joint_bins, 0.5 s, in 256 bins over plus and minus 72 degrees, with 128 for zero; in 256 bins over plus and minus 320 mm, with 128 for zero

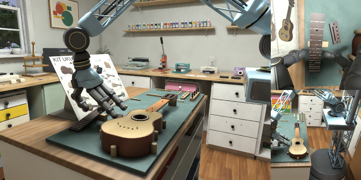R joints -19 51 21 85 -29 59 -128, 681 351 61, -4 -22 -98, -100 1 4, 47, tips 0 -37 161, 30 124 157, 0 34 160, -30 125 157. Torso joints 541. Base. Camera 197 908 307, 46 -86 -22, -88 -47 1

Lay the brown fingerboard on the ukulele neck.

128 128 128 128 128 128 128 79 128 128 126 128 129 128 128 129 128 128 128 128 128 128 128 128
